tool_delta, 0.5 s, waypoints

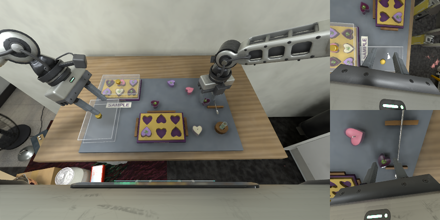R 183 433 328, 0 100 0, 97 0 22, 43. L -218 343 236, 42 91 -7, -16 -1 -99, 46. Base. Head 0 58. Camera 479, 0 85 53, 100 0 0

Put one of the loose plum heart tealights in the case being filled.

R500499508500500502491 L500500500 B500500500
